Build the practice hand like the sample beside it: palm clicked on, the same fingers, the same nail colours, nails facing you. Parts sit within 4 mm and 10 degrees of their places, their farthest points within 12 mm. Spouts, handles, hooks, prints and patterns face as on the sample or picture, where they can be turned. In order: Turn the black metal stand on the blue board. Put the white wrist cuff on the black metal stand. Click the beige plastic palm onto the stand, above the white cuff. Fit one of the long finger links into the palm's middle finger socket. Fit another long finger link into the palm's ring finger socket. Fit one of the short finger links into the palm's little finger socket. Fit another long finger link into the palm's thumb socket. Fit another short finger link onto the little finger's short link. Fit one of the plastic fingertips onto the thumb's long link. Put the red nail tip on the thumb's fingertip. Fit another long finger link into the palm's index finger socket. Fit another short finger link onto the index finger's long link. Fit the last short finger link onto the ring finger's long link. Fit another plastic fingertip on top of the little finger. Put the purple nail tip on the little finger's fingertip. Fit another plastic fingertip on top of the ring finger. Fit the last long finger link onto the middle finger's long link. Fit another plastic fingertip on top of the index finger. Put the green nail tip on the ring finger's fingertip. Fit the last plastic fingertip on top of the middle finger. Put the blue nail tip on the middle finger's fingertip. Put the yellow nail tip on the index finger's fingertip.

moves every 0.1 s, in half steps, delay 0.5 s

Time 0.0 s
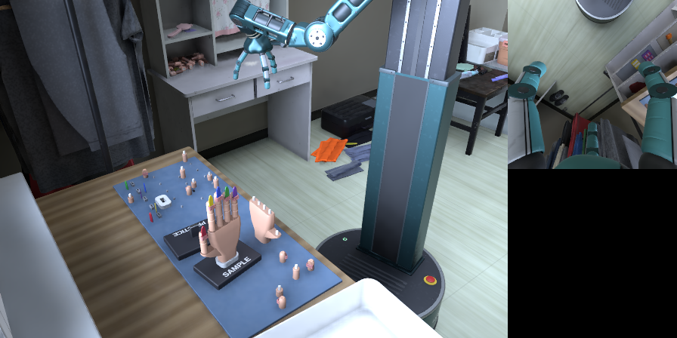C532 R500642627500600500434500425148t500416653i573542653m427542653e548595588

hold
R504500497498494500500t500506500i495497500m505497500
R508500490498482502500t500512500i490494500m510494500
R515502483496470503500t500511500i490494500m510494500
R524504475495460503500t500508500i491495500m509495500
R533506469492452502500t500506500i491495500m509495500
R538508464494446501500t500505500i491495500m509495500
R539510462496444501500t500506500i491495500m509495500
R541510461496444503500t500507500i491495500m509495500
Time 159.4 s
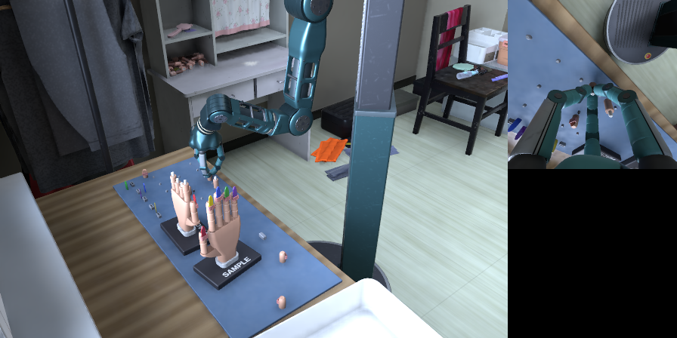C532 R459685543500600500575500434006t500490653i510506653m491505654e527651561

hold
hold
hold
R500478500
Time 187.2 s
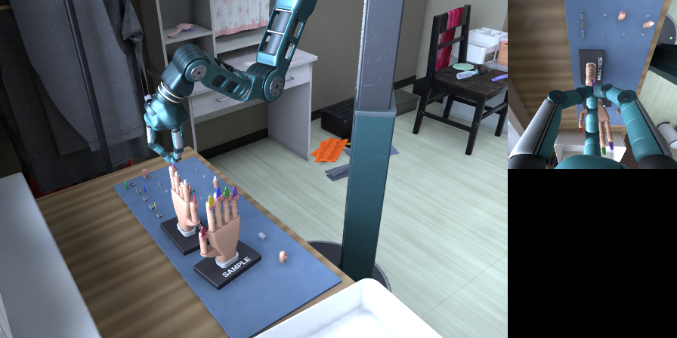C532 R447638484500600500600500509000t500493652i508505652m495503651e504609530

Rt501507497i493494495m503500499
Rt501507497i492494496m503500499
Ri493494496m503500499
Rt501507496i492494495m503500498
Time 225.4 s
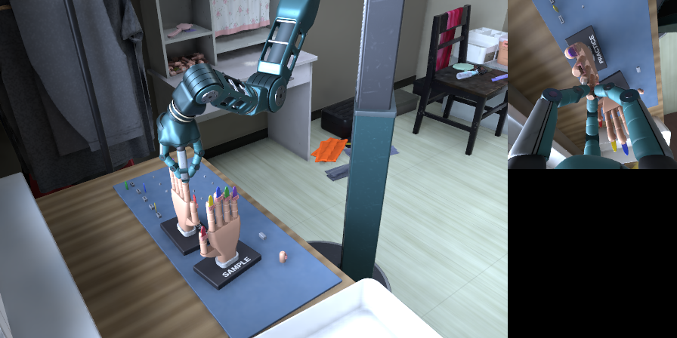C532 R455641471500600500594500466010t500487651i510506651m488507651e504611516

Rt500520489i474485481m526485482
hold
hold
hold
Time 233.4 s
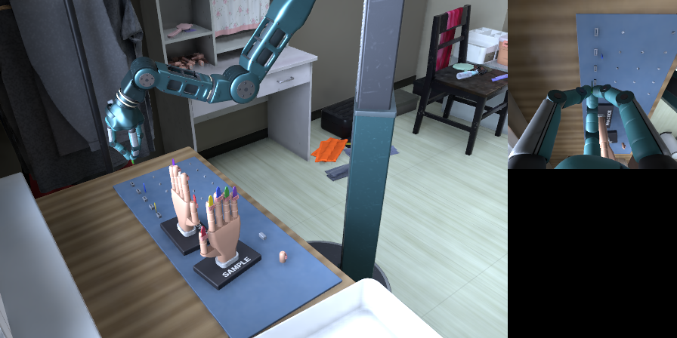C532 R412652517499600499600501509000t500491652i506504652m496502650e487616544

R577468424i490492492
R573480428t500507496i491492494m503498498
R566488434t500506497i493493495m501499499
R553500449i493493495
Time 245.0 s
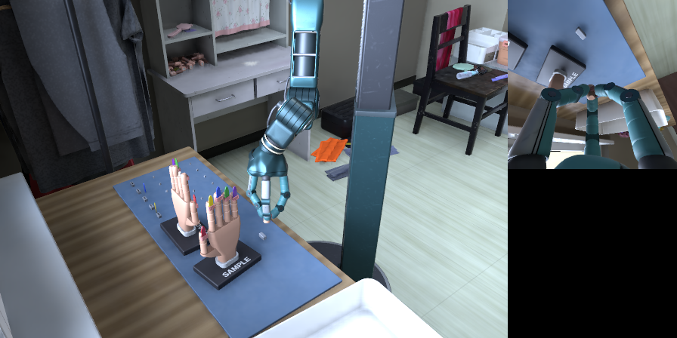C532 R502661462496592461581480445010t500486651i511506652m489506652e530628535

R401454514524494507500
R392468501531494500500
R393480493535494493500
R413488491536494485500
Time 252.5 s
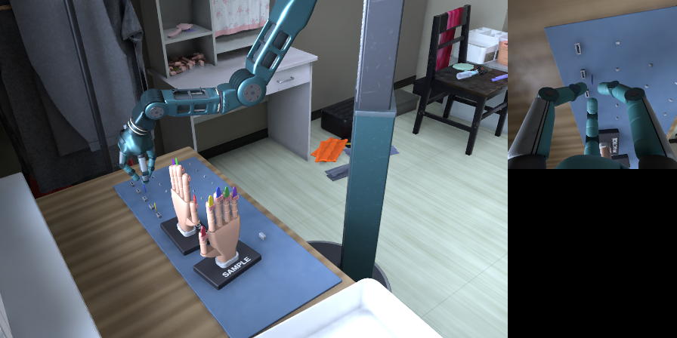C532 R412678527500600500600500495021t500481653i516509652m484509652e492620550

Rt500502499i497498499m503498499
hold
hold
Rt500499501i501501501m499501501
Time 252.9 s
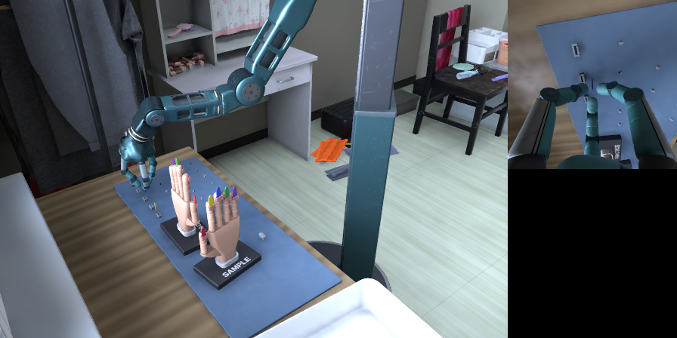C532 R412684527501600500600499494017t500484652i515508652m485508652e491620549

Rt500499500i500500501m500500501
Rt500501500i499499500m502499500
Rt500500501i500500501m501500500
Rt500502500i498499499m502499499
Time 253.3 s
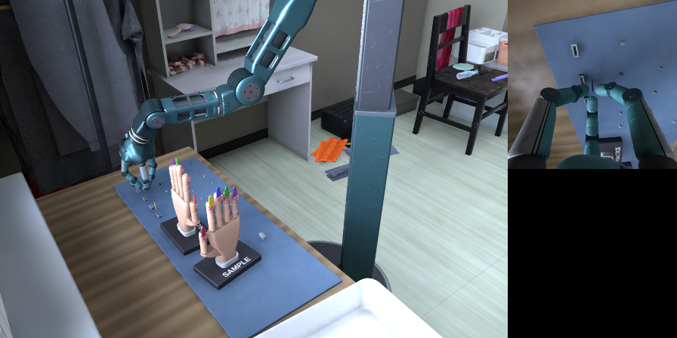C532 R412685527500600500600500494011t500486651i512507651m488507651e491619549

Rt500502501i499499501m500500501
Rt500504501i497498501m502499501
Rt500504501m502499501
Rt500505500i496498500m504498500
Rt500506500i495497500m504498500
Rt500501500i499500500m504498500
Rt500502499i498499499
R500502500t500506497i494496496m504497497
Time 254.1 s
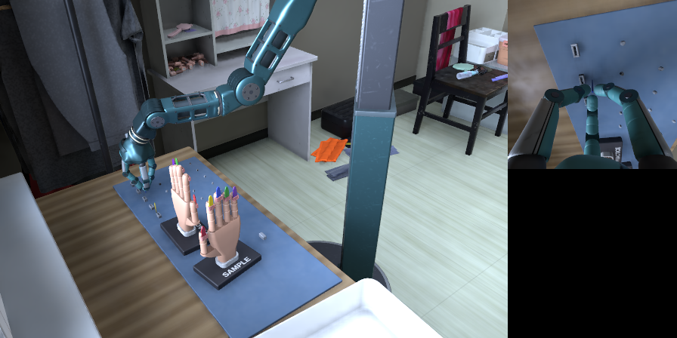C532 R412685527500600500600500494007t500488653i510506653m490506652e491619549

Rt500509495i489494493m508495494
Rt500511494i487492492m510494493
hold
Rm506497496
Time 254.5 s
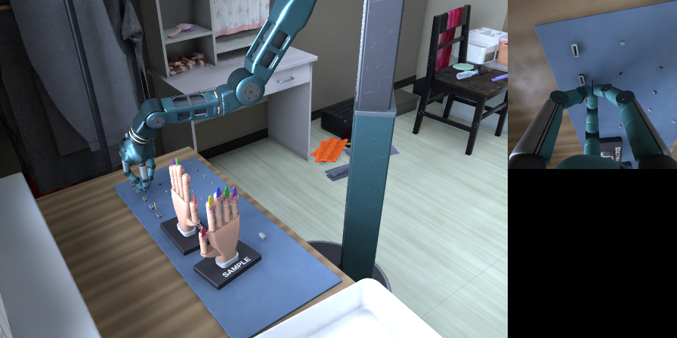C532 R412685527500600500600500494002t500491654i509505654m493504653e491619549

Rt500507497i492495496m502499499
hold
Ri491494495
R500496500m503498498
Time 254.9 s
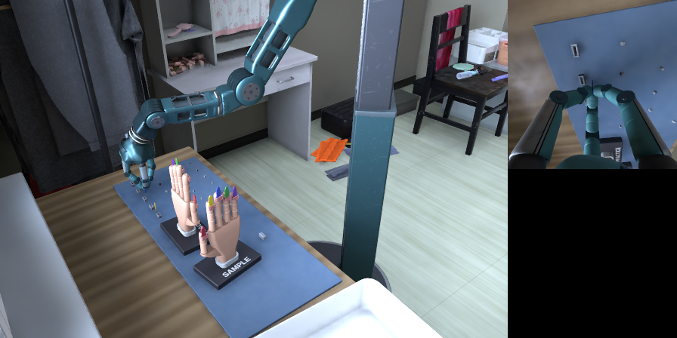C532 R412685527500600500600500494000t500493652i507504652m496502650e491619549

R500480500
R502460498
R510438488
R522424475500498500500
R531416463500496500500t500508496i491493494
R536412456500496500500t500509495i490493493m504498497
R539412451500496500500t500510495i488492493m505497497
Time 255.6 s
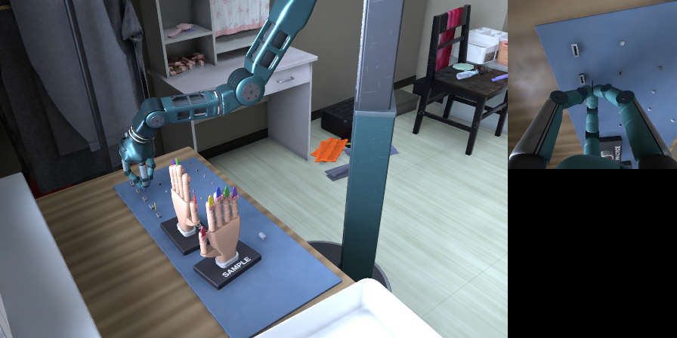C532 R412682527500600500600500494000t500492653i508504653m496502651e491620549

R539414449500494498500i488492493m506497497
R540414447502494498500i489492493
R542416447502496498500i489492493
R546422444500496498500i489491493
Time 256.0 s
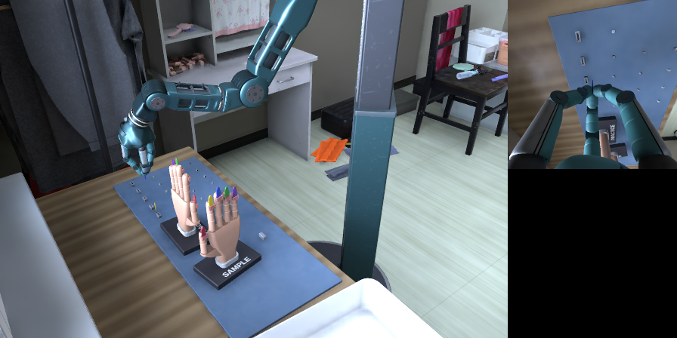C532 R416668522500600500600500496000t500492653i508504653m496502651e494621548

R549426439500494498500i489491493
R552434433500494500500i489491492
R557444429500496500500i489491492
R561456425500496500500t501508495i490492493m503498498
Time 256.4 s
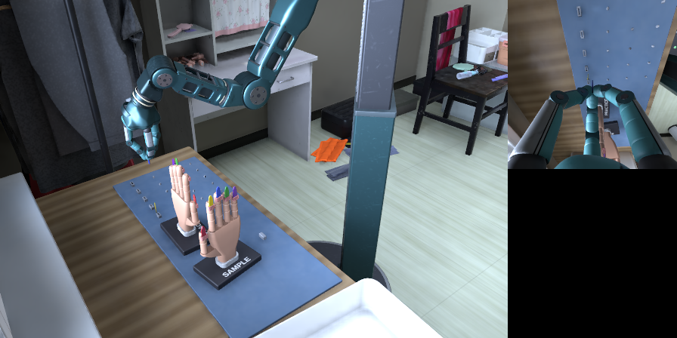C532 R425649512500600500600500500000t500493653i507504653m496502651e494619542

R562468422500496498500t501507496i492493495m501499499
R559480427502496498500t501507496i492493495
R551490437500496500500t501508496i492493494
R538508454t501508496i491492494
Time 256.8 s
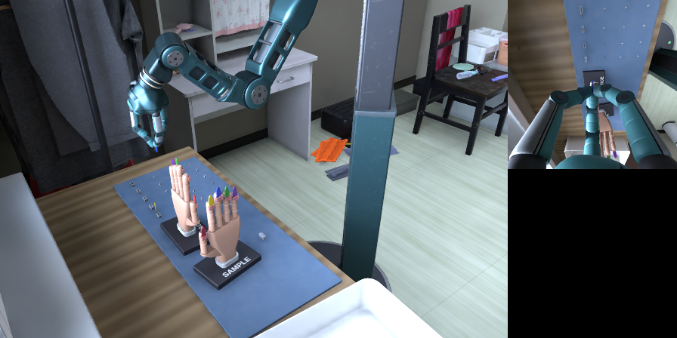C532 R435633498499600500600501503000t500493653i507504653m496502651e494615532

R521522473500498498500t501508496i491492494
R510522490t501508496i491492494
R502516498t501508496i491492494
Rt501508496i491492494
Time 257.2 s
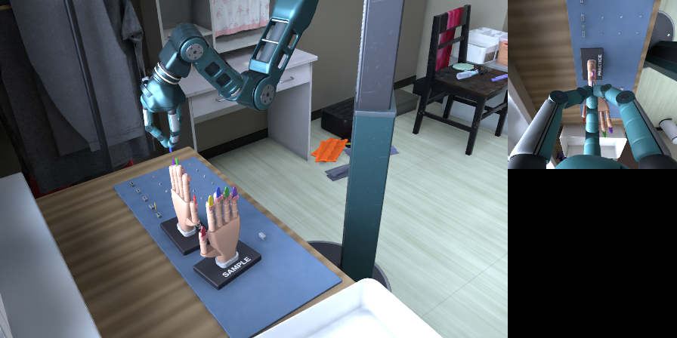C532 R450625480500600500600500507000t500492653i507504653m495503651e499611520

Rt501508496i491492494
Rt501508496i491492494
Rt501508496i491492494
Rt501508496i491492494
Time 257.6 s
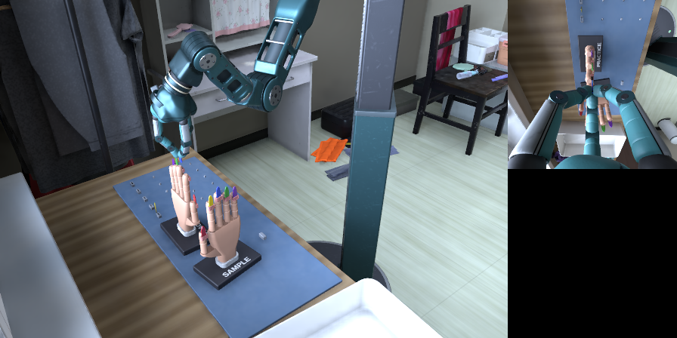C532 R454629475500600500600500508000t500492653i507504653m495503651e502611519

Rt501508496i491492494m501499500
Rt501508496i491492494
Rt501508496i491492494
R500502500t501508496i491492494m502499499
R502504500500502502500t501508496i491492494
R502508500t501508496i491492494
R500508500t501508496i491492494
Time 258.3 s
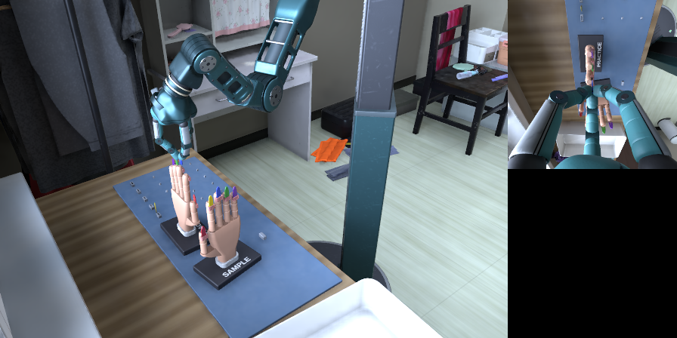C532 R454630475500600500600500508000t500492653i507504653m495503651e502612519

R498508500t501508496i491492494
Rt501508496i491492494
R500504500t501508496i492492494
R500506500t501508496i492492494
R502508500t501508496i491492494
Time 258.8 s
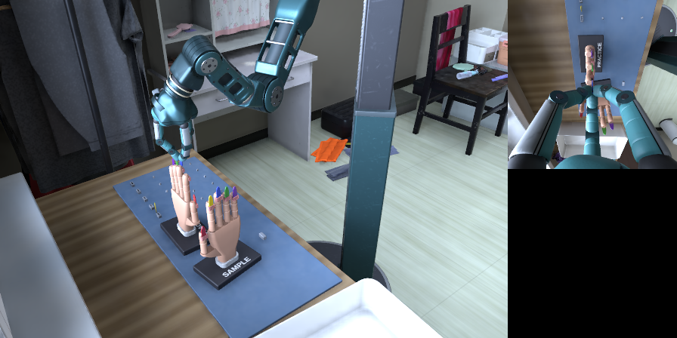C532 R454631475500600500600500507000t500492653i507504653m495503651e502612519

Rt501508496i492492494
Rt501508496i492491494
Rt501508496i491491494
Rt501508496i492491494
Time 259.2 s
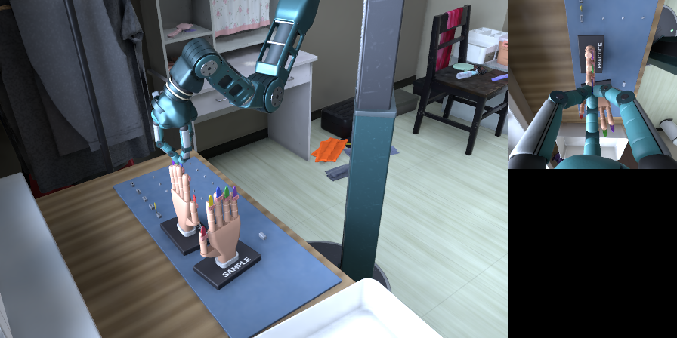C532 R454632475500600500600500507000t500492653i507504653m495503651e503613520

Rt501509495i491491494
Rt501510495i490490493m504498498
Rt501510495i490490493m504498497
Rt501510495i490490493
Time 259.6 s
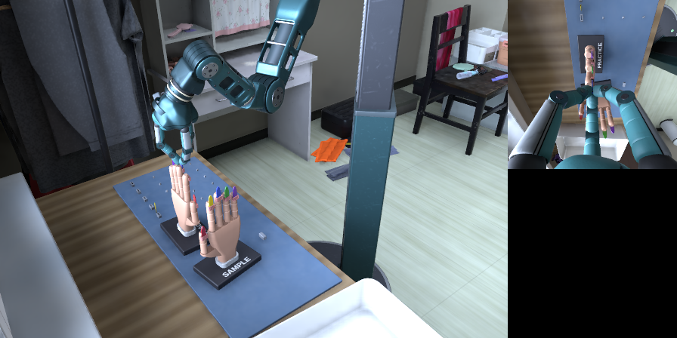C532 R454633475499600500600501507000t500492653i507504652m495503651e503613520

R498502500t501509495i490490493m502499499
R498508500t501510494i489490492m503498498
R498512502t501511494i488489492m504498498
R498514502t501512493i487488490m506496496
R498514502t501513493i486488490m508496495
R498512502t501513493i486487490m509495495
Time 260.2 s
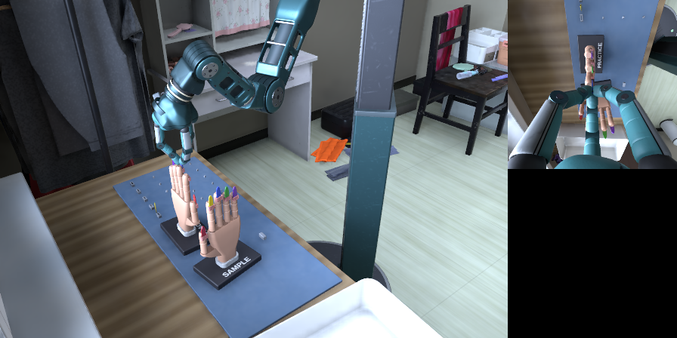C532 R454633475500600500600500507000t500493652i507504652m496502651e503613520

Rt501513493i486487490
Rt501513493i486487490m508496495
Rt501513493i486487490
R498510500t501510495i489490493m506497497
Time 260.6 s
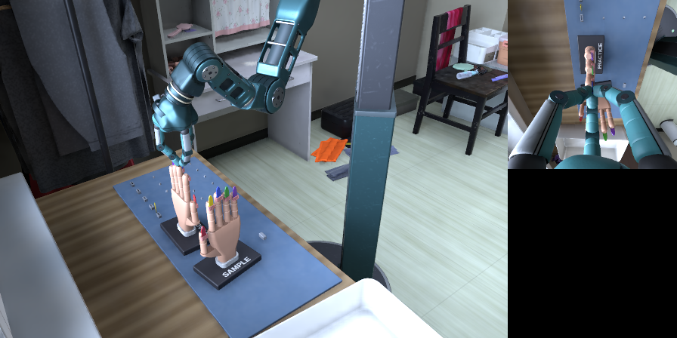C532 R454634475499600500600501507000t500493652i507504652m496502650e503614521

R498506500t500503498i496497498m502499499
R498502500t500499500i501500500m499500500
R498500500t500499500m499501500
Rt500499500i501501500m498501500
Rt500498500i502501500m498501500
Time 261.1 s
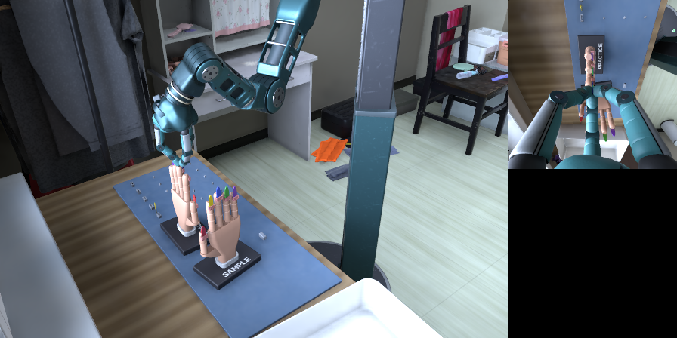C532 R454634475499600500600501507000t500493652i507504652m496502650e503614521

R500498502t500494500i505503500m495503501
R500480502t500493500i505503500m494503501
R496460503500502500500t500496500i503502500m495503501
R482454514500504500500
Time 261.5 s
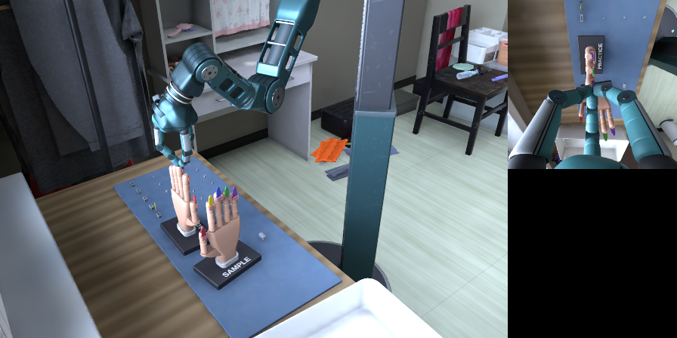C532 R453634475499600500600500507000t500491652i509505653m495503651e503614521

R465466531500506500500m498501501
R449502549500510500500
R436540560500512500500
R438572559500514500500
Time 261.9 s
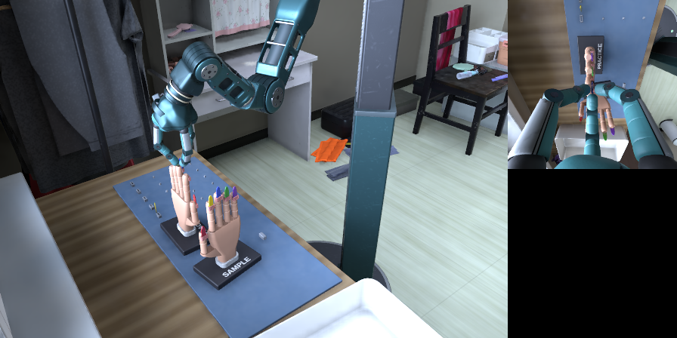C532 R453632476500600500600500507010t500486652i513507652m491505651e503613520

R447586551500514500500
R457596541500512500500
R462600534500512500500
R465602531500512502500
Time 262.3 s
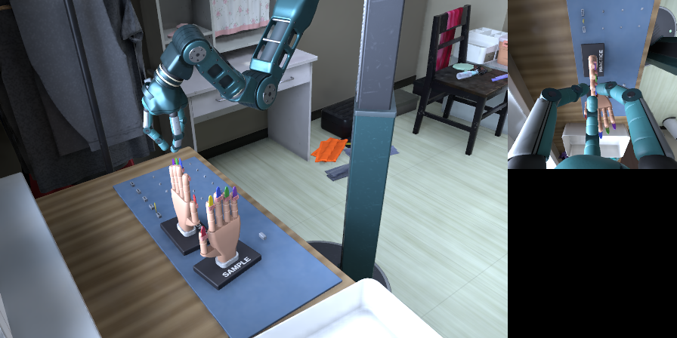C532 R447627481499600500600501502014t500485653i514508652m488507652e498611521

R467600531498512502500
R473594528498512502500
R478582523500510502500
R483564518500506502500
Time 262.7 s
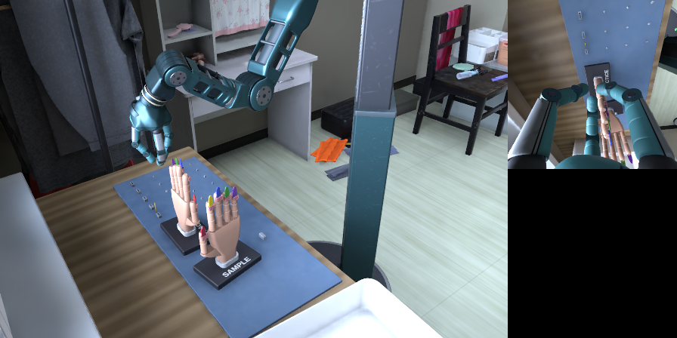C532 R434647494501600500600499491014t500485653i514508652m487507652e496617532

R488548511500504500500
R495532505
R498518500
R500508500
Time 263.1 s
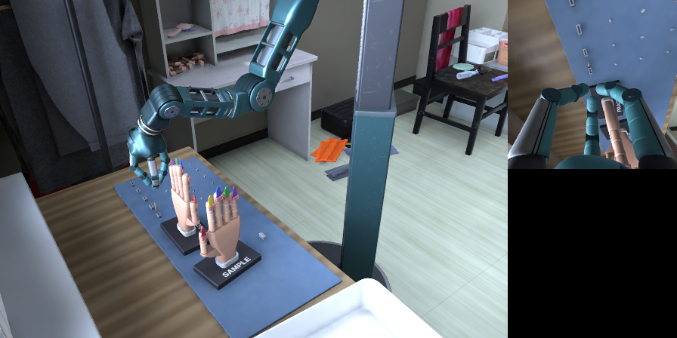C532 R428666499500600500599500483014t500485653i514508652m487507652e497619536

hold
hold
hold
hold
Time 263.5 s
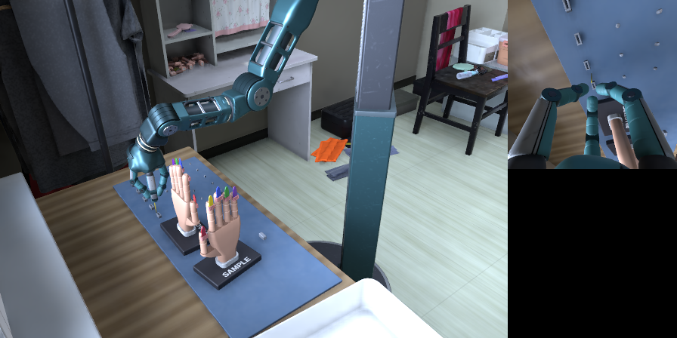C532 R425677502501600500598499480014t500485653i514508652m487507652e496618537

R500512500500506500500
R498524498500510502500
R498528498
R500526498498502500500
R500520500
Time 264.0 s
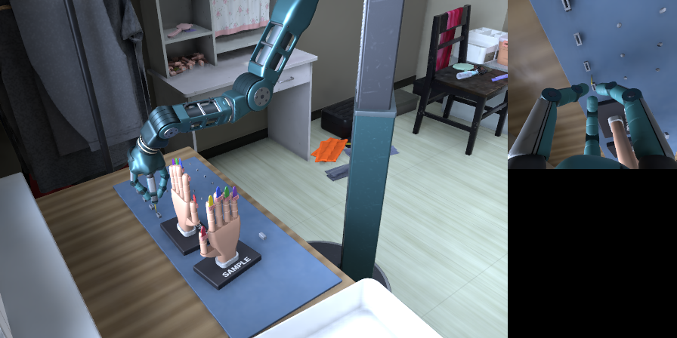C532 R425678502500600500598500480014t500485653i514508652m487507652e496618537

R500512500500500500500
hold
hold
hold
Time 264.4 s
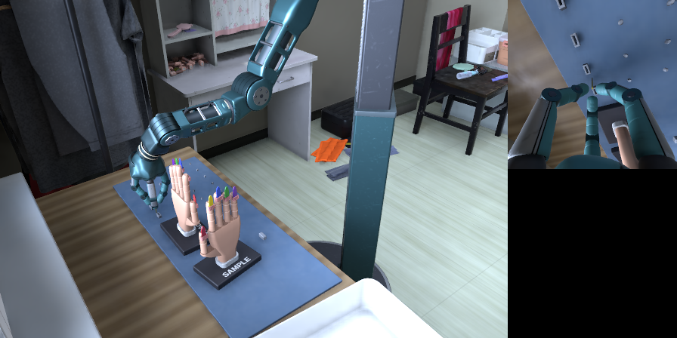C532 R425683502500600500597500476014t500485653i514508652m487507652e495618536

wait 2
Rt500505500i496497500m504498500
hold
Rt500505500i495497500m505497500
Rt500505500i495497500m505497500
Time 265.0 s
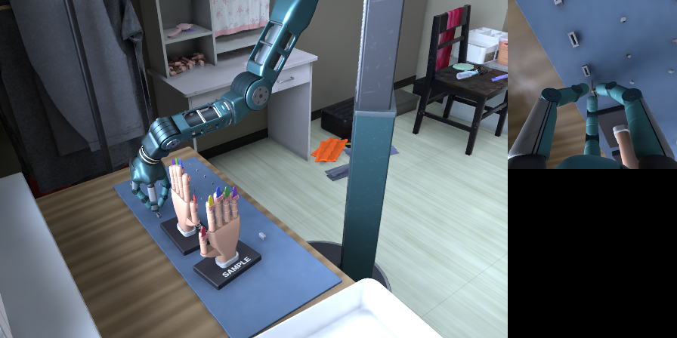C532 R425685502500600500597500475014t500485653i514508652m487507652e495617536

Rt500505500i495497500m505497500
Rt500501499i498499499m502499499
Rt500504497i494497496m505497496
Rt500508495i490494493m509495493
Rt500509495i489494493m511494493
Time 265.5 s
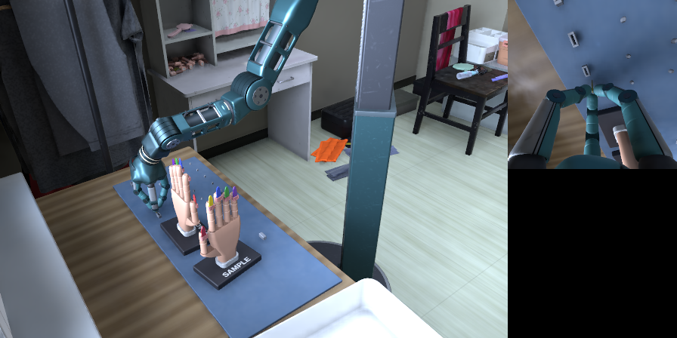C532 R425685502500600500597500475004t500490653i509505653m492505653e495617536

Rm509495494
Rt500507497i491495495m504497498
Rt500505498i493496496m502499499
hold
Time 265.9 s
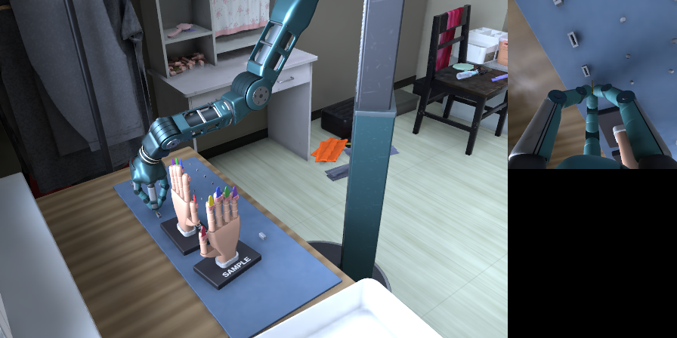C532 R425685502500600500597500475000t500491652i507504652m494503652e495618536

Rt500506497i493495496m503498498
Ri493495496
R500490500
R500470500
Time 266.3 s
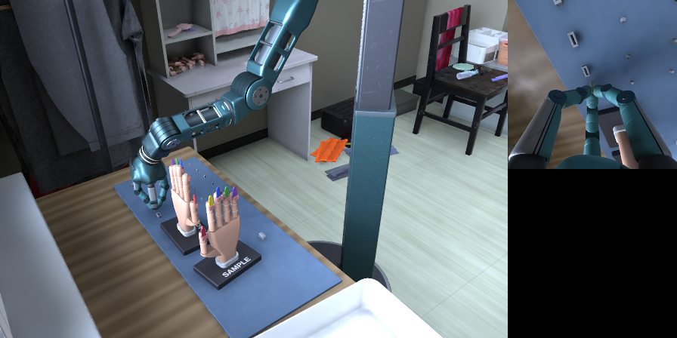C532 R425685502500600500597500475000t500492652i507504652m496502651e495618536

R504448497
R510428490500496500500i493495495
R519414482500494500500i493494495
R526406476500490500500t500507496i492493494m505497497
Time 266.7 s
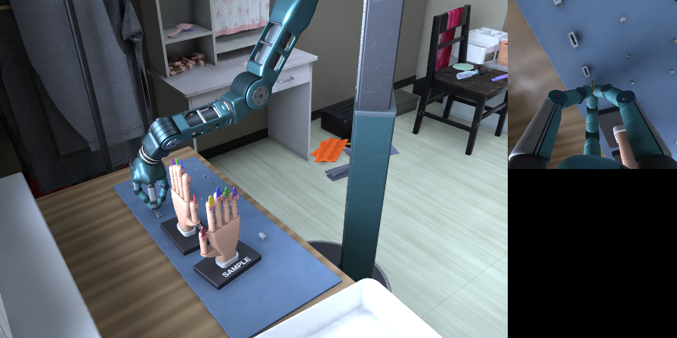C532 R425685502500600500597500475000t500492652i507504652m496502651e495618536

R531404473500488498500t500508496i491493494m506496497
R531404471502488498500i490492493m506496496
R531404469502488500500i490492493
R531404469500488500500i490492493
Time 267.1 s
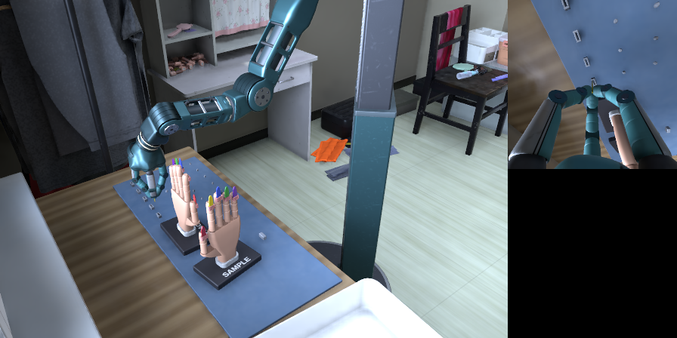C532 R426672500499600500597501477000t500492652i507504652m496502651e496618536

R534406467500488498500i491492494
R539408462500488498500i491492494m505497497
R545416458502488498500i491492494
R550422453502488500500i491492494
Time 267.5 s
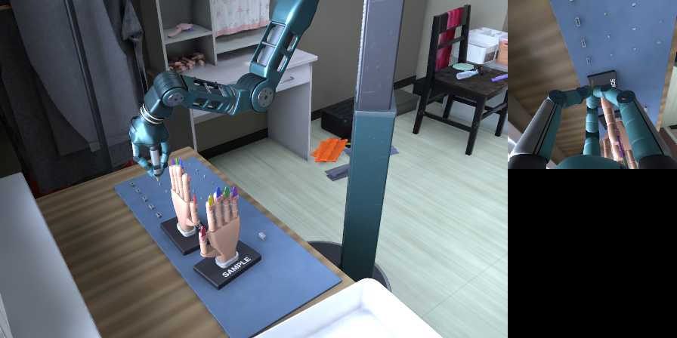C532 R433652494499600500599501485000t500492652i507504652m496502651e497618533

R558436444500488500500i492492495m503497498
R565458438500488498500t500506497i494493496m501499499
R558492444500490498500i494493495m501499499
R539534462500490500500i494493495m502498499
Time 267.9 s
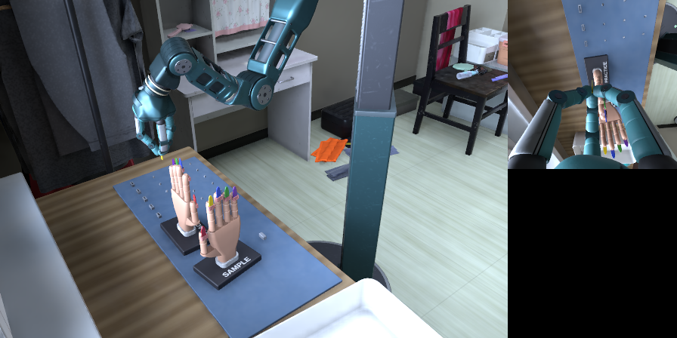C532 R441631487499600500600501494000t500492652i507504652m496502650e496613526

R519558482500492500500i494493495
R507556495i494493496
R500540500500498498500i494493496
R500524502i494493496
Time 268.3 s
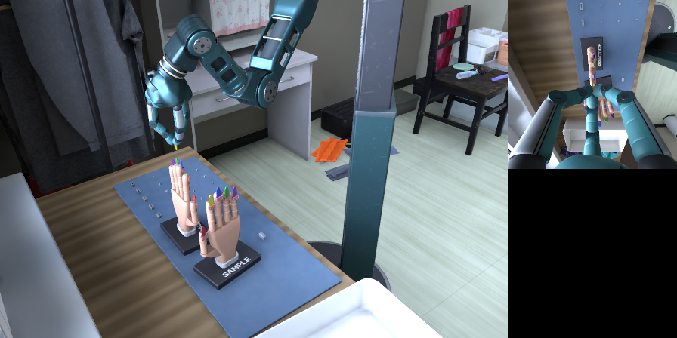C532 R454620474500600500600500503000t500492652i507504652m496503651e499607516

R500512502i493493495
Ri493493495
Ri493493495
R498500500i493493495
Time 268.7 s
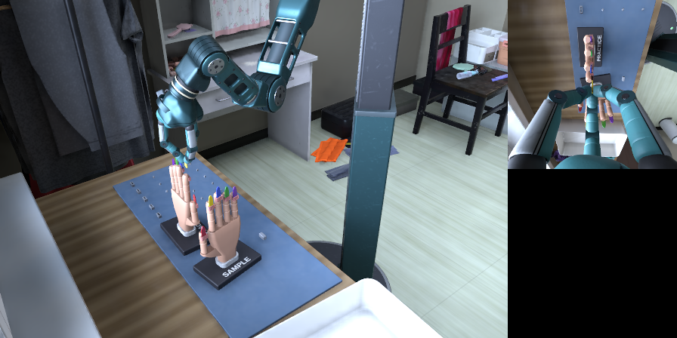C532 R458630470500600500600500508000t500492652i508504652m496503651e504611516

Ri493493495
Ri493493495
Ri494493495m502498498
Ri494493495
Ri494493495m502499499
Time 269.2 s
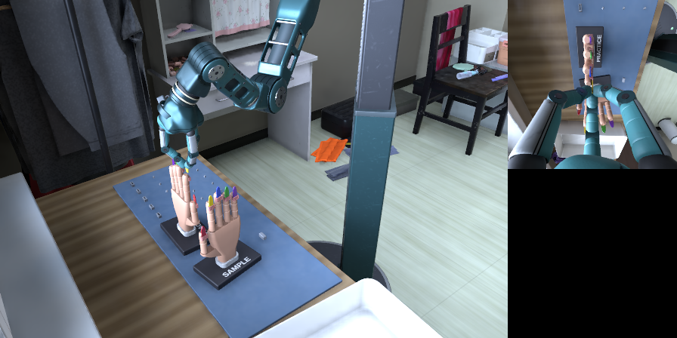C532 R458633471500600500600500508000t500492652i507504652m496503651e504612518

R504500497503498504500i494493495m501499499
R509500492506498509500t501507496i494492495m501499499
R508502490506498509500t501507496i494492495m502499499
R505504495503498505500i494492496
R500506500t501506497i493492496
